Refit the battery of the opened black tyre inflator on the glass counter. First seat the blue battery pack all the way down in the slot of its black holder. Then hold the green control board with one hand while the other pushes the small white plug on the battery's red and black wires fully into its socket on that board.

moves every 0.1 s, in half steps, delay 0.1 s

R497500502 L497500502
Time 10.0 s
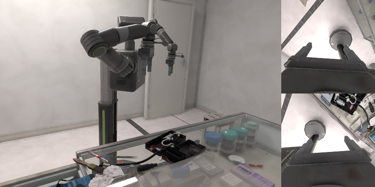C515 R510539502500600500475500403110e452503462 L563565660500600500475500403110e522466700

R497494502e500494500 L497494502
R496480501e503484498 L498480501e501480497
R497464499e494460506 L499464503e499466498
R498452501e480430520 L497452502e496460501
R497448502e478422524 L497450502e496458501
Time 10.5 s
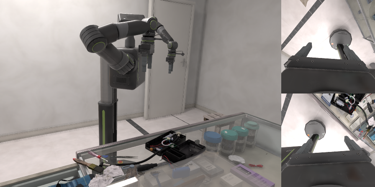C515 R510533501500600500475500403110e451498462 L563559659500600500475500403110e521462700

R497454502e491444511 L498456504e501458497
R498466501e509474489 L499466503e507458496
R500480500e529510468 L500480500e513464494
R499494498
hold
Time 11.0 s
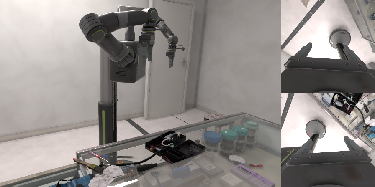C515 R510524502500600500475500403110e451487462 L563550660500600500475500403110e522451700

L495498503
hold
hold
R497500502
R499502506504500499500
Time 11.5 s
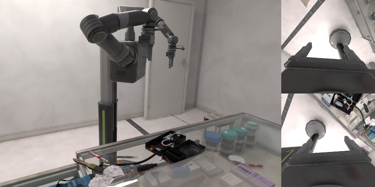C515 R509524502500600500475500403110e452488461 L563550660500600500475500403110e522451700

R503504515512500499500e503500498
R506506527520500501500
R507504539526500502500e507508496
R509504549535500503500e512510492
R514500560544504505500e515518490
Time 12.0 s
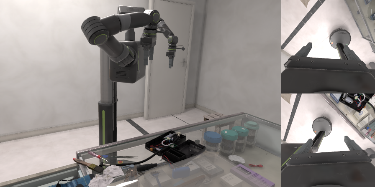C515 R512525509499599517475516405110e453490460 L563550660500600500475500403110e522451700

R518494567551506505500e519526485
R523484571557510506500e519530485
R529472572565514507500e521536484
R536458569572520510500e521540484
R547444560577526514500
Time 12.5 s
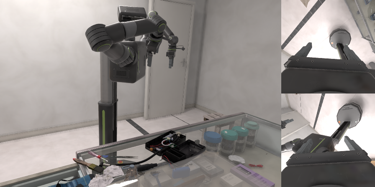C515 R519521527497575566465561430110e458497457 L563550660500600500475500403110e522451700

R559434545580532519500
R574428521583540524500
R592426490586548529500
R608436457589554537500
R618458421589558544500
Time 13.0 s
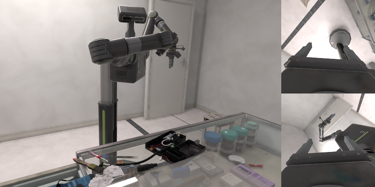C515 R540503532522507597436576509110e461510454 L563550660500600500475500403110e522451700

R624492384588562552500
R624532355586564561500
R612574337586562568500
R592612331588558574500
R568634339586554575500
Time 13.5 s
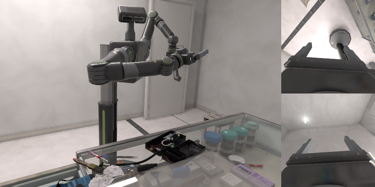C515 R573511494580469552444494583110e458532454 L563550659500600500475500403110e522451701

R550626359580548569500
R536604380573544562500
R524590395569540557500
R511586411570538554500
R496588428569536553500
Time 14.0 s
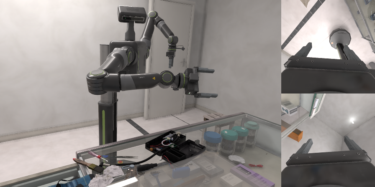C515 R585543459600509501506419558110e456543456 L563550659500600500475500403110e522451701

R484588443568536551500
R473584460564534549500
R466578477561532546500
R458572492559532545500
R453564502554528546500
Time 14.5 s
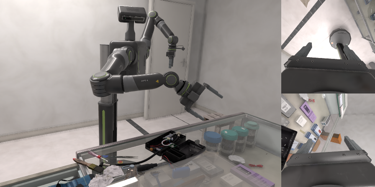C515 R579567446583556492555417491110e460545456 L563550659500600500475500403110e522451701

R452554510550524543500
R453544519545522539500
R452534525542522537500
R453526527538518535500
R457518526534514533500
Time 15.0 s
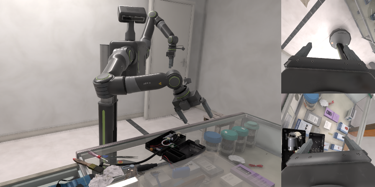C515 R566580450555583509573458446110e464547456 L563550659500600500475500403110e522451701

R459512525529512529500
R463508524524510525500
R468504521520508523500
R474500519515506519500
R479500516512504514500
